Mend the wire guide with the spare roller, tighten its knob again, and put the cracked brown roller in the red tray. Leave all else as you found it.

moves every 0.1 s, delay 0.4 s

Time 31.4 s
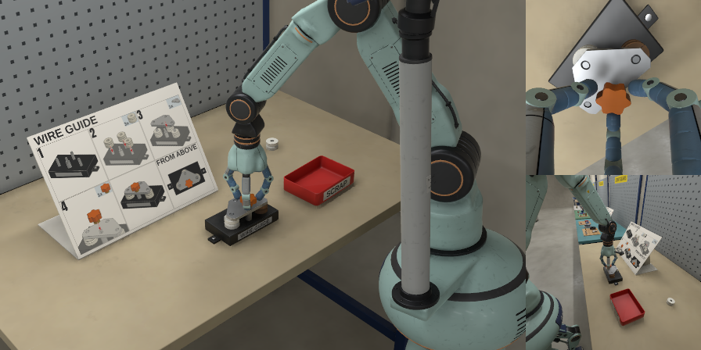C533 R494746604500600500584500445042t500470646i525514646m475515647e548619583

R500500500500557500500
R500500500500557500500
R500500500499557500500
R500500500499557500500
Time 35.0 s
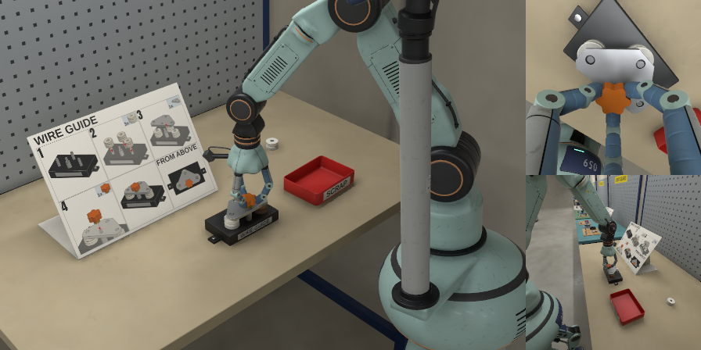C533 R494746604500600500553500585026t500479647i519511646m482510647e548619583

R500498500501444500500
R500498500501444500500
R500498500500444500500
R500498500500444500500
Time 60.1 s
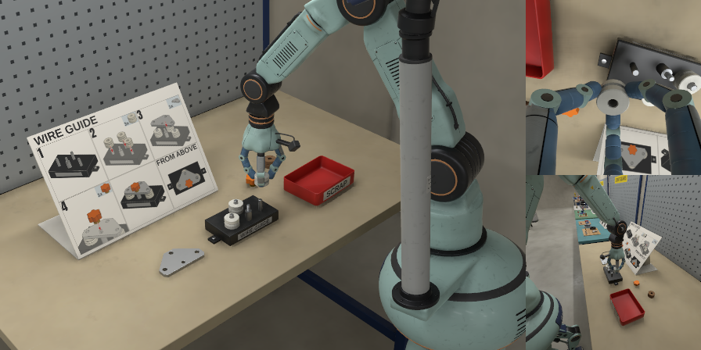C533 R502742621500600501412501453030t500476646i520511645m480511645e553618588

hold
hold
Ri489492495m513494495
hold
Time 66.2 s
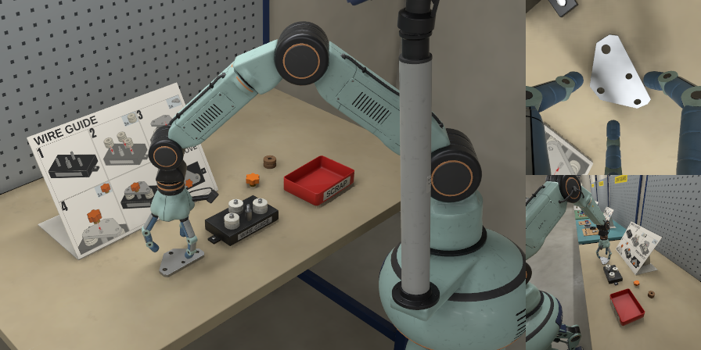C533 R452757575500600500471500404076t500454647i540523647m460523646e521641571

R500510500
R500505500
hold
hold
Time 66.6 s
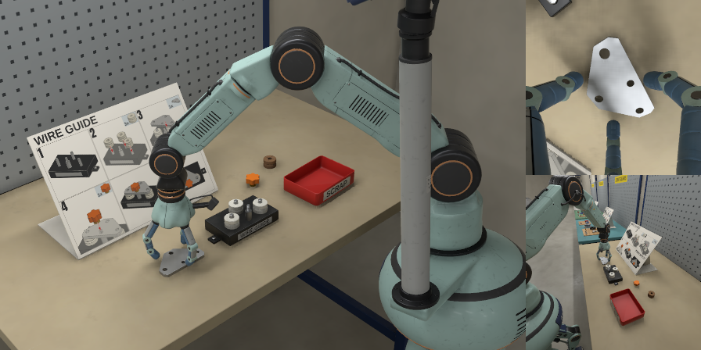C533 R453763575500600500471500404076t500454647i540523647m460523646e518644572

Rt500512500i490494500m510494500
hold
Rt500512500i489494500m510494500
Rt500505498i493496498m507496498
Rt500514495i481489494m518490494
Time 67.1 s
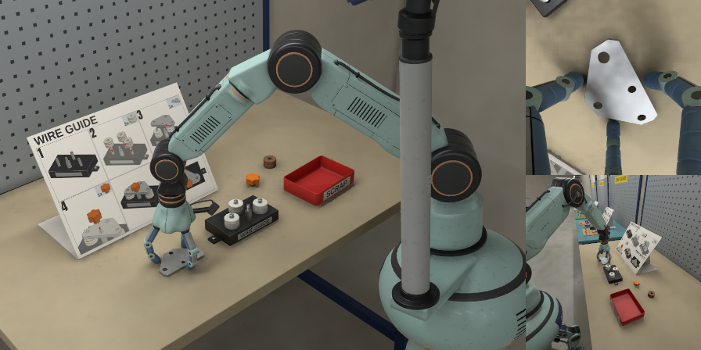C533 R453765575500600499471500404076t500454647i540523647m460523646e517646572

Rt500523491i470483487m529484487
Rt500525491i469482486m531483486
Rt500524492m530484487
Rt500518494i475486490m524488490
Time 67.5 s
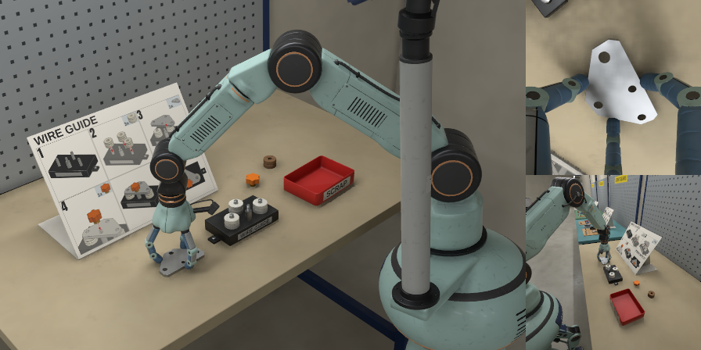C533 R453765575500600500471500404065t500460647i536521647m465520647e518645572

Rt500517494i474486489m525489490
Ri473485489m526488489
R501502500
R501497500
R503488502
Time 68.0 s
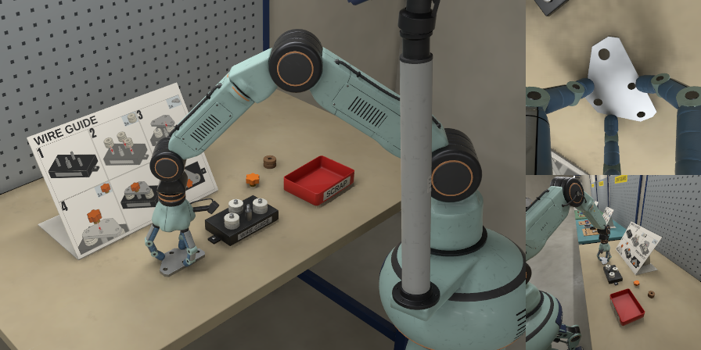C533 R452764575500600500471499404053t500467645i532518645m469515645e518645572

R506477505
R512470511
R520468519
R527471526
R531476529
R534480532
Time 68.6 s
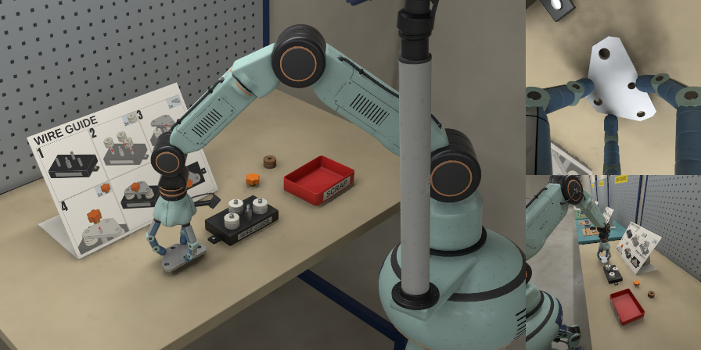C533 R454759576500600500471500404053t500467645i533518646m469514645e520641572

R535483533
R535486533
R535488533
R534493531
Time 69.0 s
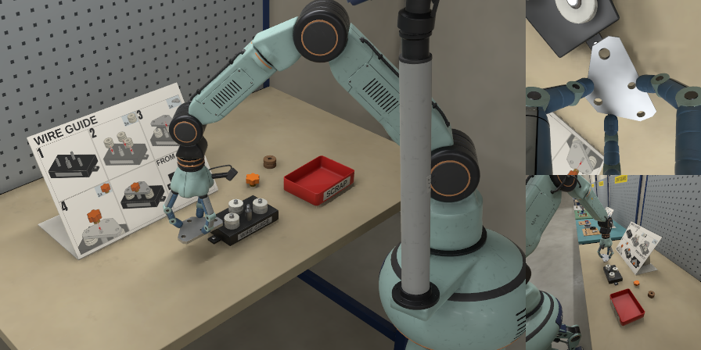C533 R465747586499600499471499404053t500467645i533518646m469514645e531630576

R529501527
R520507519
R509512510
R503511503
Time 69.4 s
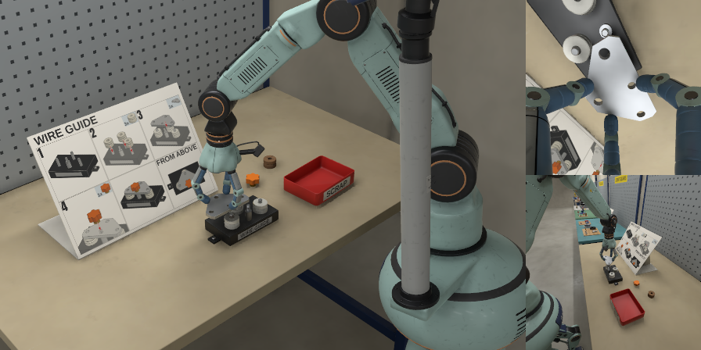C533 R480741600499600499471499404054t500467645i533518646m469514645e543622581

hold
R500500500501500500500
hold
hold
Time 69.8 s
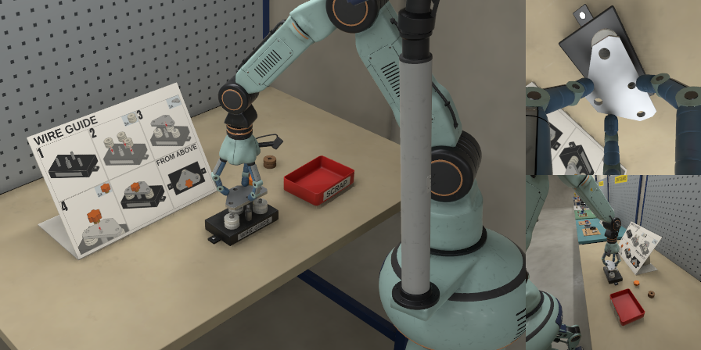C533 R489743608500600499471499404054t500467645i533518646m469514645e547621585

R500501499
R500503499
R500504500
R500503500
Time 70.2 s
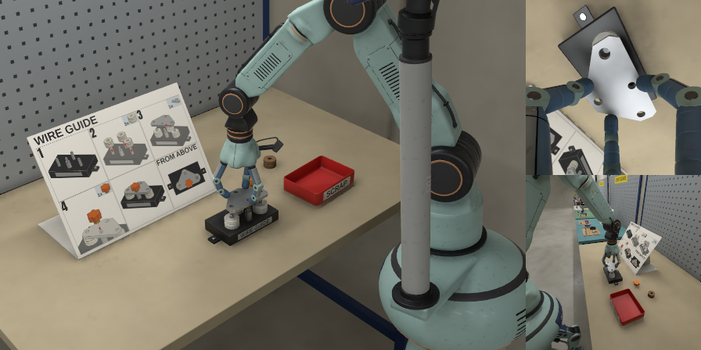C533 R489745608500600500471500404054t500467645i533518646m469514645e546621585

R500503500
R500504500
R500505500
R500505500
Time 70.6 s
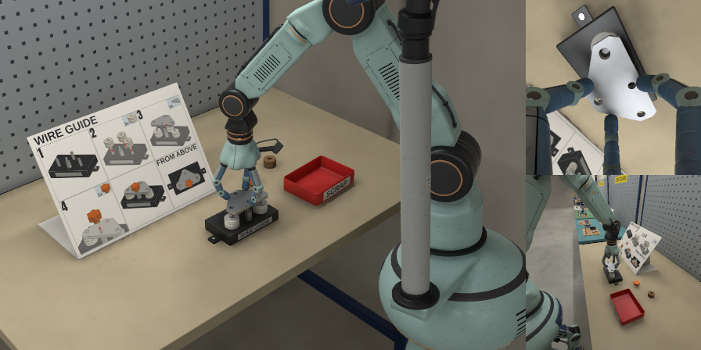C533 R489746608500600500471500404054t500467645i533518646m469515645e546621585

R500505500
R500505500
R500505500
R500504500
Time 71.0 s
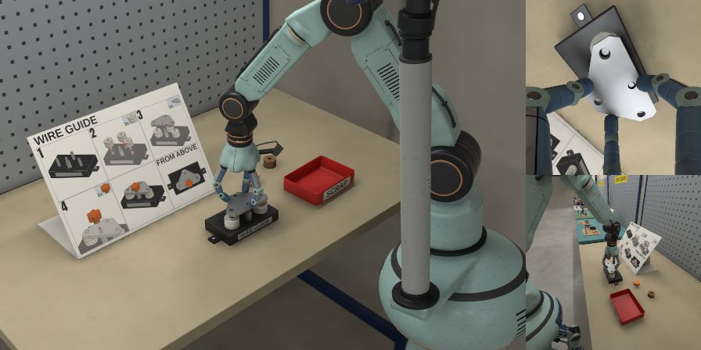C533 R489748608500600500471500404054t500467645i533518646m469515645e545622586

R500503500
hold
hold
Rt500516495i475486490m523490491
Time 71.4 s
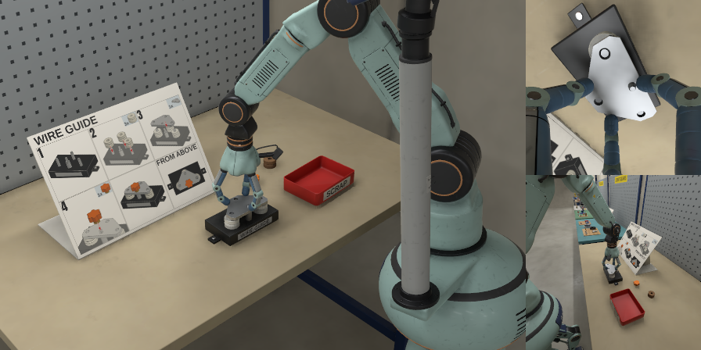C533 R489750608500600500471500404054t500467645i533518646m469515645e543623586

Rt500505499i487493496m511497497
Rt500492501i501501500m497505501
Rt500488502i506505501m491508502
Rt500486502i508506501m490509502
Rt500491501i509506501
Rt500498500m498502500
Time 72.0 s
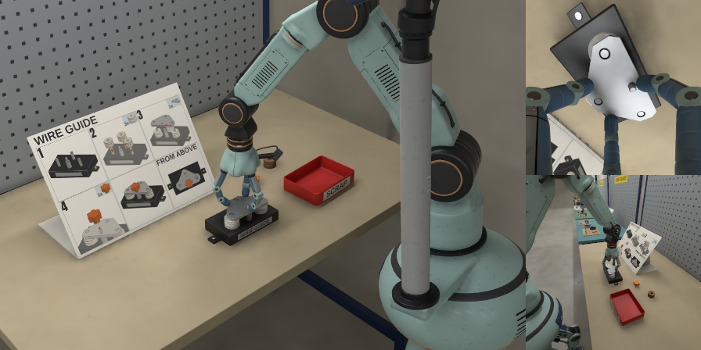C533 R489750608500600500471500404054t500467645i533518646m469515645e543624586

Ri501500500
Rt500502500i498499500
hold
hold
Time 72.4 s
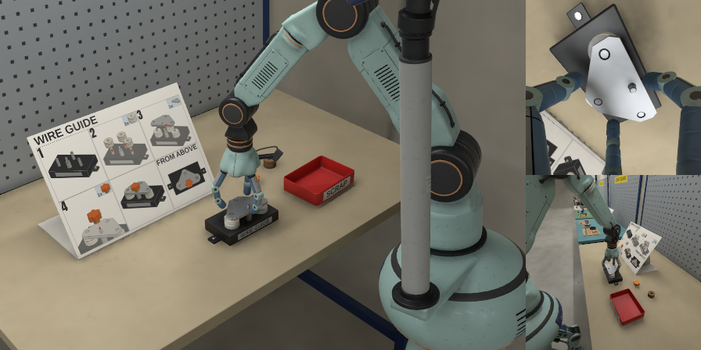C533 R489751608500600500471500404076t500453647i540523647m460523647e543624586

hold
R500492500
R500484502t500506500i495497500m505497500
R502480510t500512500i490494500m511494500
R504481521500499500500t500513500i489494500m511494500
R505487536500494500500t500504499i496498499m504498499
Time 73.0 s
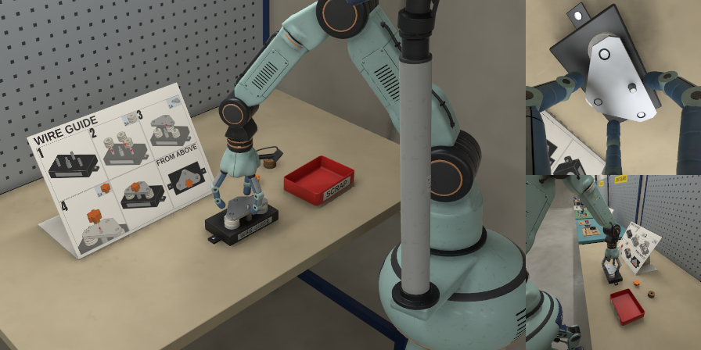C533 R489751608500600500471500404076t500455647i540523647m460523647e543624586

R506497546500488500500t500511496i486492495m514492495
R507505551500481500500t500504499i495497499m505497499
R507508550501477500500t500511497i487492496m513492496
R507511549501475500500t500497502i502501502m498501502
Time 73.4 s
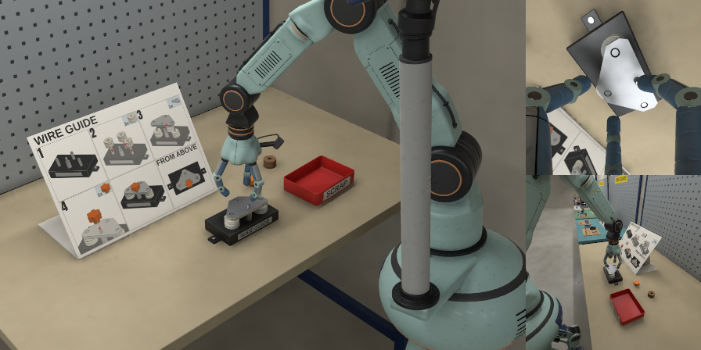C533 R490743612500600500471500404056t500465647i532518647m469518647e547621586

R506514547501475500500i505503502m495503502
R505516540501475500500t500494502
R505517532501475500500m496502501
R503516519501480500500
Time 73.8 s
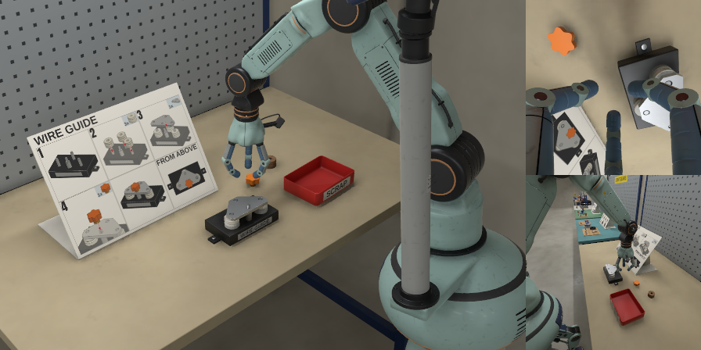C533 R493744633500600499497499400035t500474645i522513644m478513644e547625596

R502514509501485500500
R501508503501491500500
R500503501
hold
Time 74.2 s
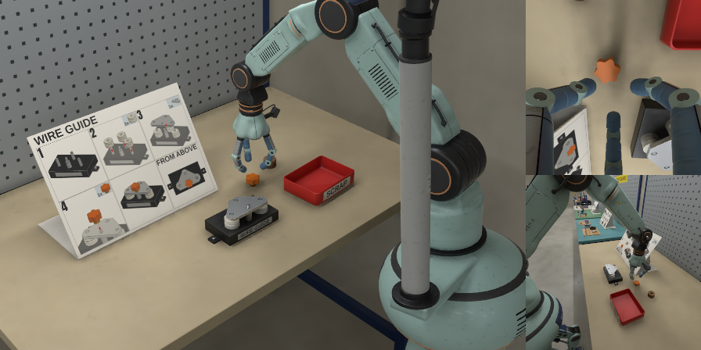C533 R495750650500600499534499406045t500469647i526515646m474515646e545632606

hold
R500505499
R500511499
R500516499
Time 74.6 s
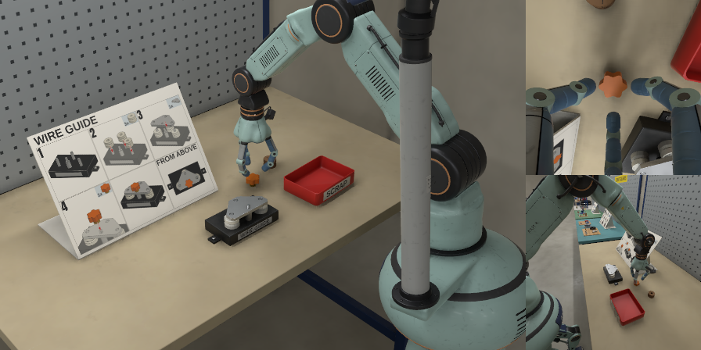C533 R496754653500600500547500412046t500469647i527516646m473515646e543635608

R499517500t500506500i496497500m505497500
R500515500t500512500i490494500m510494500
R500510500t500511500i490494500m510494500
Rt500502499i497498499m503498499
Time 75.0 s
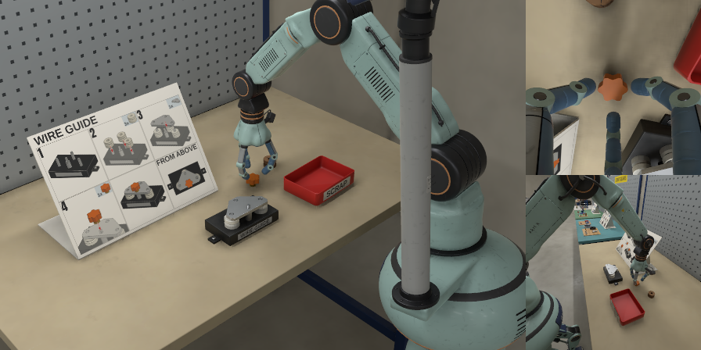C533 R496756653500600500547500412046t500469647i527516646m473515646e543636608

Rt500505497i493496496m508495496
R500501500t500510495i488493493m513492493
Rt500512496i486492494m514492493
Rt500511496i487493494
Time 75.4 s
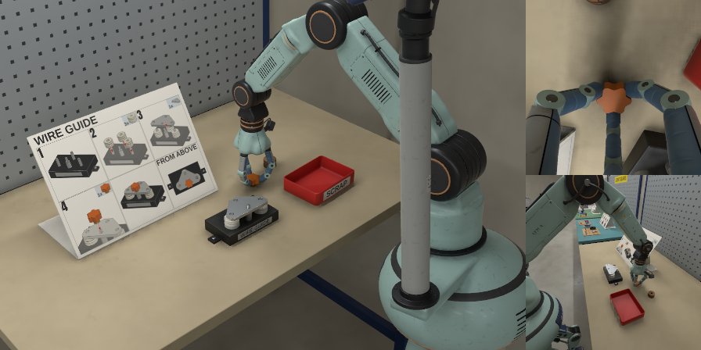C533 R496763653500600500547500412028t500479647i519511647m481511647e541639610

hold
R500499500
R500495500
R500489499
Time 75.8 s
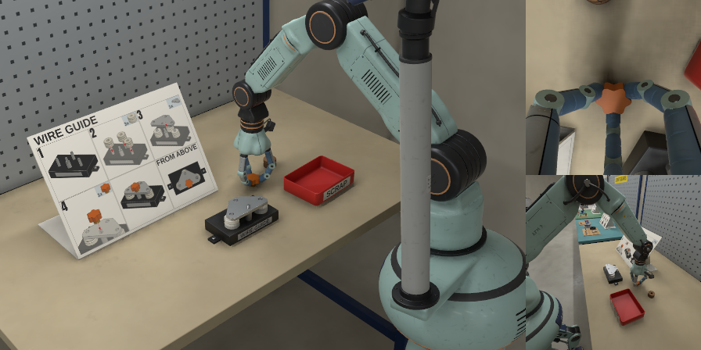C533 R496763653500600500547500412025t500480646i518510645m482510646e540640610

R500481494500497500500
R499474488500494500500
R499471478500491500500
R499471467500488500500
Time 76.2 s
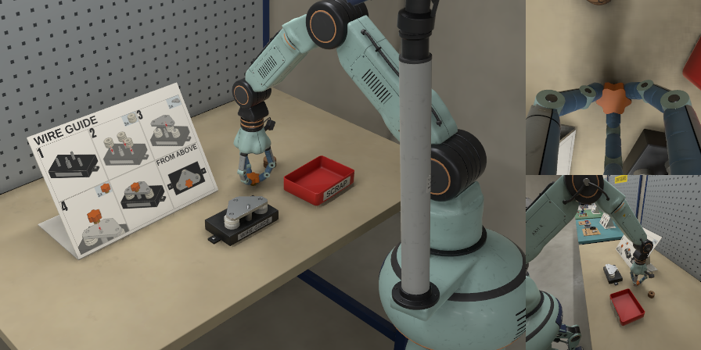C533 R496761653500600500547500412025t500480646i518511645m482510646e541639610

R498475459500487500500
R498479455500487500500
R498483453499486500500
R498486452499487499500
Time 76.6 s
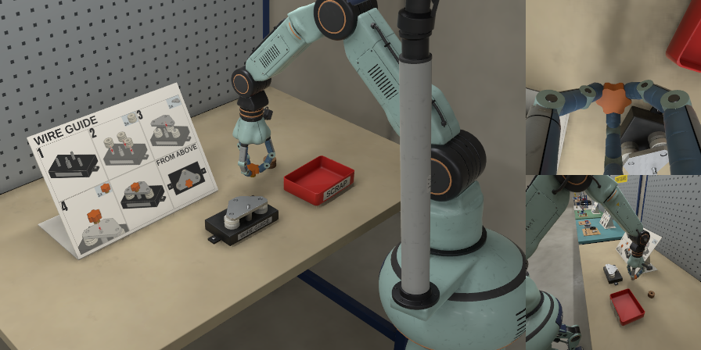C533 R495750645500600500556500417025t500480646i518511645m482510646e544632604

R498489451499487499500
R498492453499487500500
R499498459499489500500
R499504467499492500500
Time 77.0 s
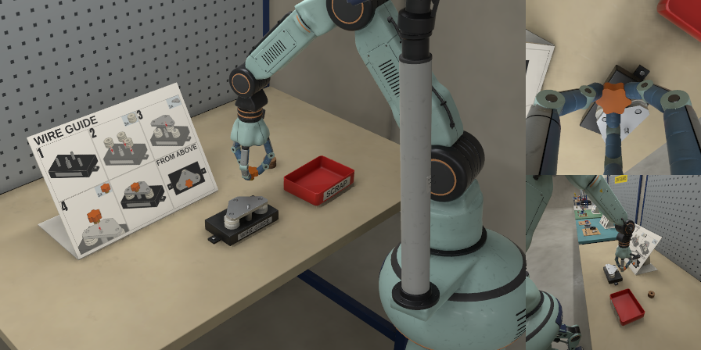C533 R495742629499600501570501428025t500480646i518511645m482510646e549622593

R499510480
R499512492500499500500
R500509498
hold
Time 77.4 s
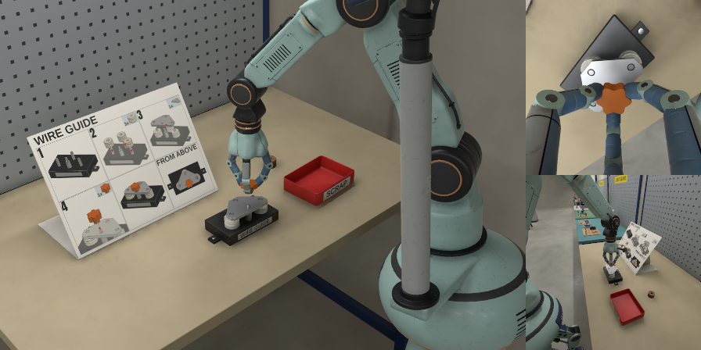C533 R494739609500600501582500442025t500480646i518511645m482510646e552617583

hold
hold
R500501501499497500500
R499503502499495500500
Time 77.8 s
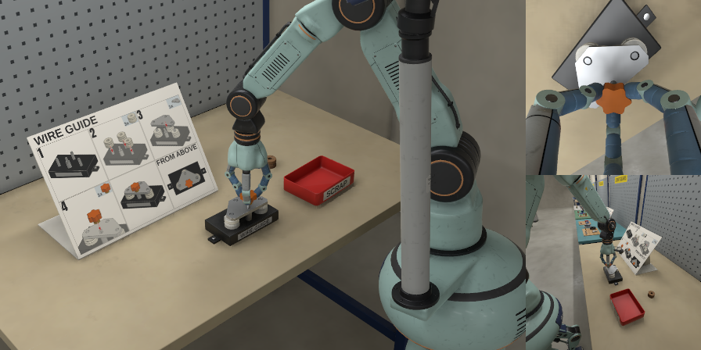C533 R494743603500600501584500445025t500480646i518511645m482510646e550618582

R500505502500496500500
R500505501
R500505500
R500504500
hold
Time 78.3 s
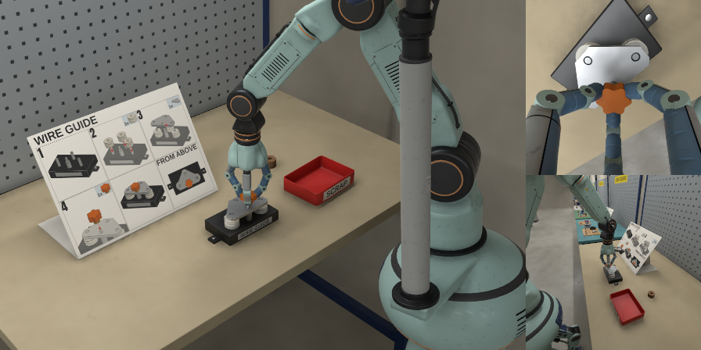C533 R493744604500600500586500449025t500480646i518511645m482510646e549618583

R500501500i488492494m513491493
hold
hold
R500501500500512500500
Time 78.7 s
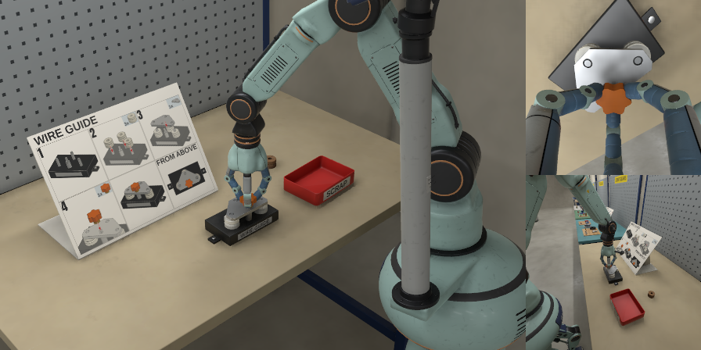C533 R493746604500600500587500450025t500480646i518511645m482511646e548619583

R500501500500525500500
R500501500500539500500
R500501500499551500500
R500501500499556500500
R500501500499556499500
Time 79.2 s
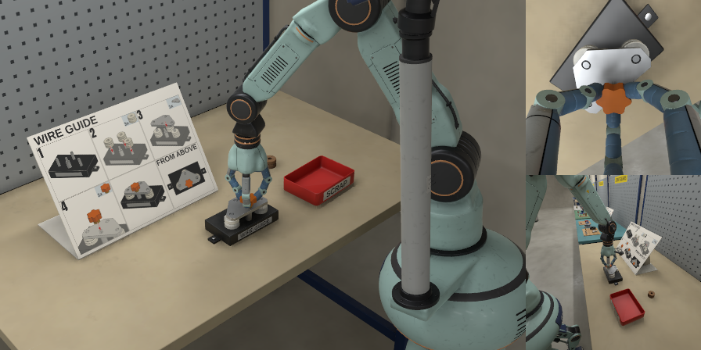C533 R493746604500600500580500440025t500480646i518510645m482510646e548619583

R500501500499556499500
R500501500500557500500
R500501500500557500500
R500501500499556500500
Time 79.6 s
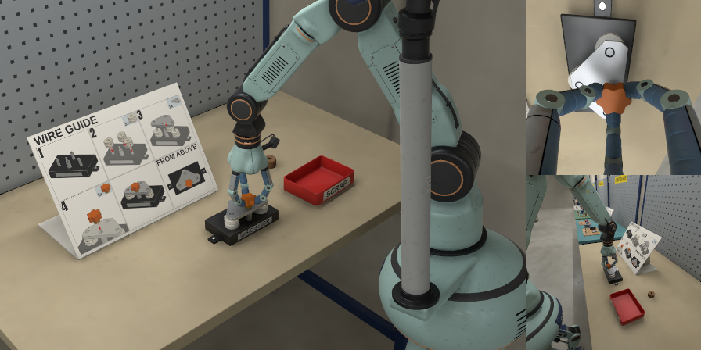C533 R493746604499600500520500402025t500480646i519510645m482511646e548619583

R500501500499557500500
R500501500500557500500
R500501500500556500500
R500501500499556500500
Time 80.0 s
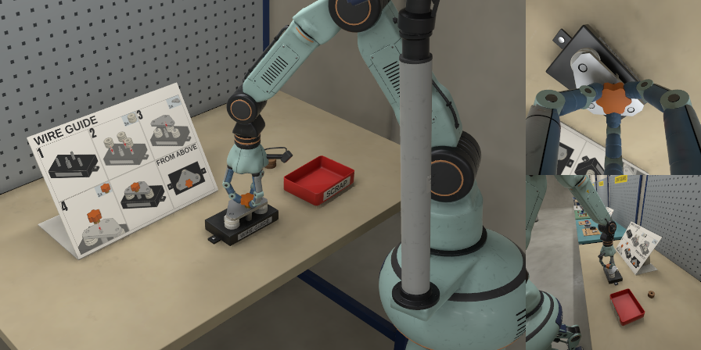C533 R494746604500600500449500414025t500480646i519510645m482511646e548619583

R500501500499556500500
R500501500499557500500t500511495i487493494m512490494
R500501500500556500500
R500501500500556500500
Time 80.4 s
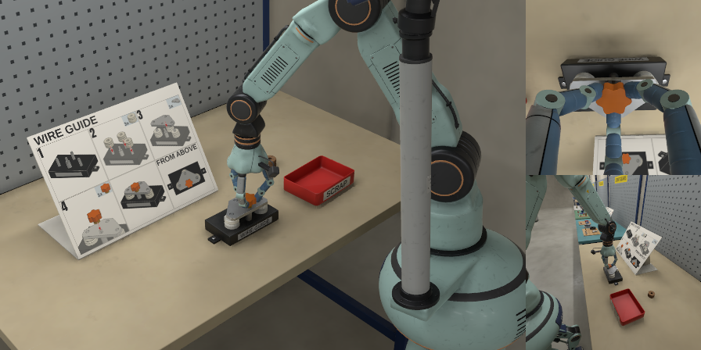C533 R494746604500600500400500490025t500480646i519510645m482511646e548619583

R500501500500556500500
R500501501500556500500
R500501501500557500500
R500501501500557501500
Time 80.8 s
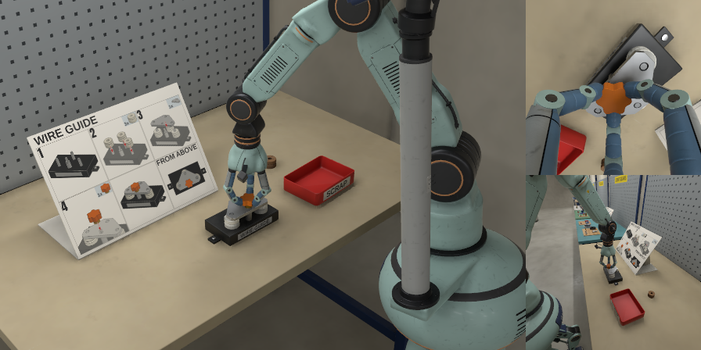C533 R494746604500600500426500568025t500480646i519510646m482510646e548619583

R500501500500557501500
R500501500500556500500
R500501501499557500500
R500501501499557500500
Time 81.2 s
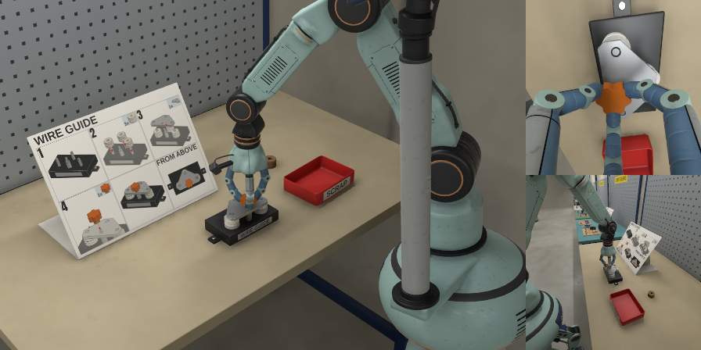C533 R494746604501600500489500599025t500480646i519510645m483510646e548619583

R500501501500556500500
R500501501500555499500t500509496i490496496m509493495
R500501500500549500500t500503499i497498499m503498499
R500501501500539500500t500499500i501500500m499501500
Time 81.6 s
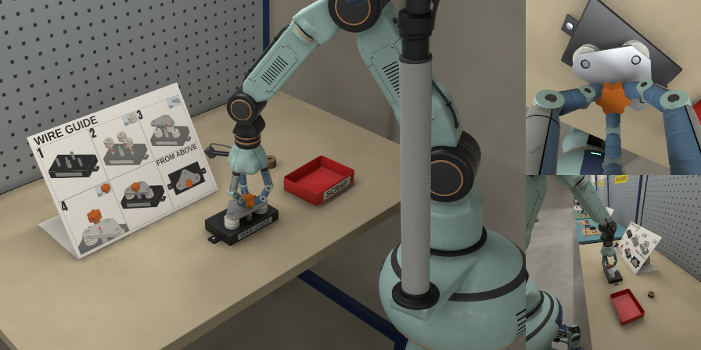C533 R494746604500600499574501567025t500479646i518510645m482510646e548619583

R501501501500523500500t500497500i503501500m498501500
Rt500495500i504502500m496502500
R500501500t500492500i507505500m493504500
Rt500493500
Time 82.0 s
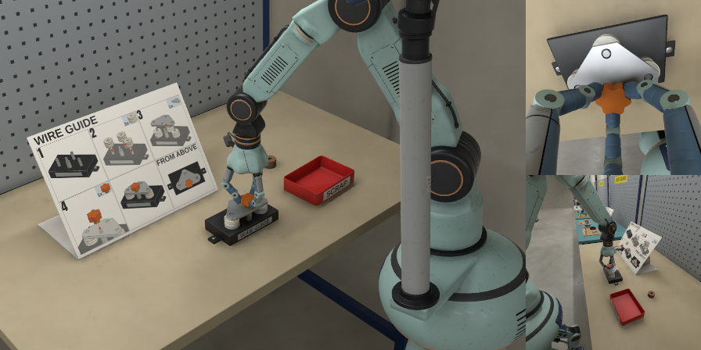C533 R494746604500600500600500498027t500479646i519510646m481510646e548619583

Rt500496500i503503500
R500500500500498500500t500499500i501501501
R500500500500487500500
R500500500500473500500
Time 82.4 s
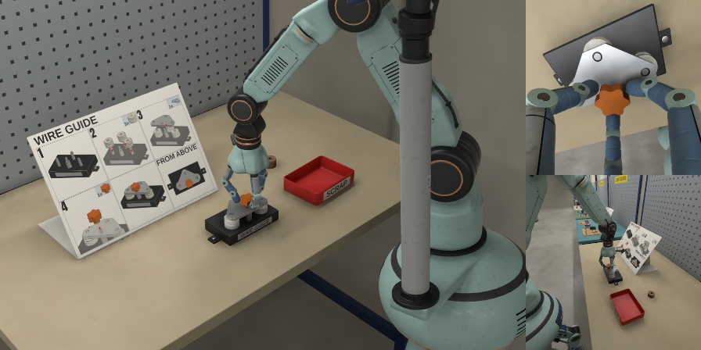C533 R494747604500600500599500484037t500473646i523512646m477513646e548619583

R500500500500459500500
R500500500501448500500
R500499500501444500500
R500499500500444500500
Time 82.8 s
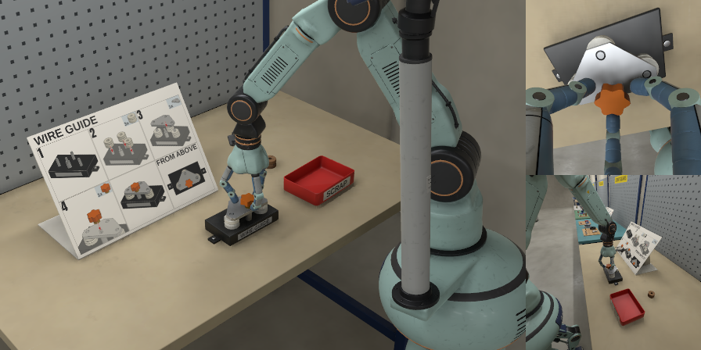C533 R494747604500600500600500498045t500469646i526515647m473515646e548619583

R500500500500444500500
R500500500500444500500
R500500500500443500500
R500500500500444500500
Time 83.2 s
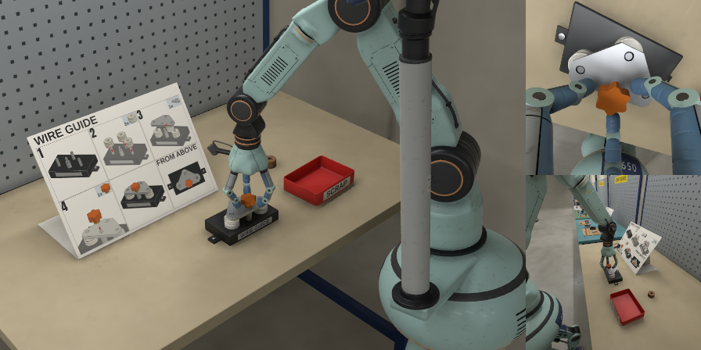C533 R494746604500600500574500568045t500469646i526515647m473515646e548619583

R500500500500443500500
R500500500500443500500
R500500500500443500500
R500500500501444500500
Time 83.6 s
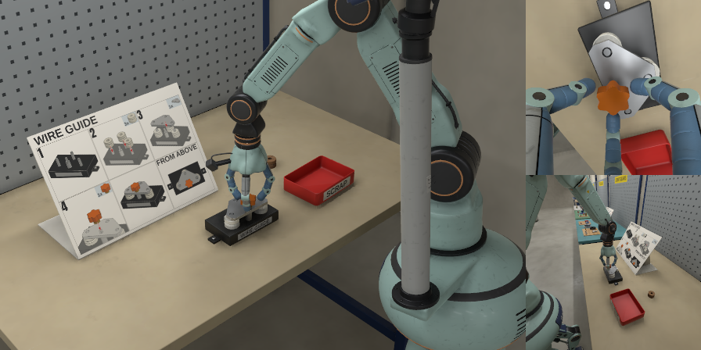C533 R494746604500600500499500600045t500469646i526515647m473515646e548619583

R500500500501443500500
R500500500500443500500
R500500500500444500500
R500500500500444500500
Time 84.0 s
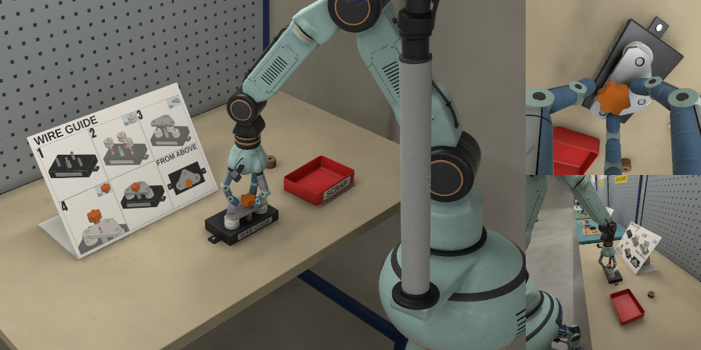C533 R494746604500600500424500565045t500469646i526515647m473515646e548619583

R500500500500444500500
R500500500500444500500
R500500500501444500500
R500500500501444500500
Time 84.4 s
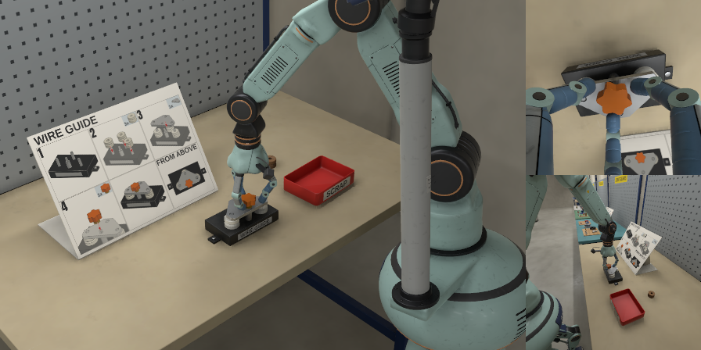C533 R494746604500600500400500497045t500469646i526515647m473515646e548619583

R500499500500443500500
R500499500500445500500t500505500i495497500m504498500
R500500500500450500500t500502500i498499499m501500500
R500500500500457500500t500505499i493496498m506497498
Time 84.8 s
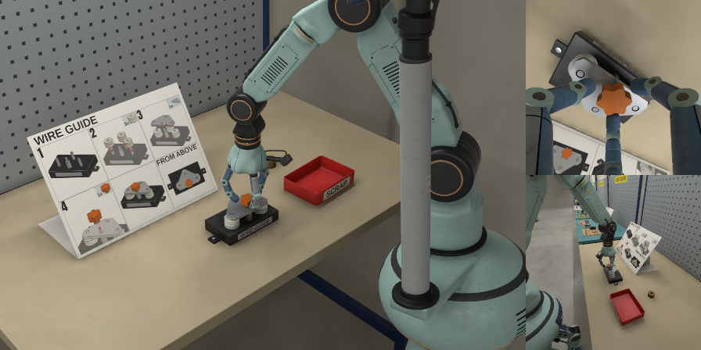C533 R494746604500600500444500417045t500469646i526515647m473515646e548619583

R500500500500470500500t500504500i496498500m504498500
R500500500501483501500
R500500500501492501500t500503501i498499501m502499501
R500500500500498500500t500504501i497499501m503498501
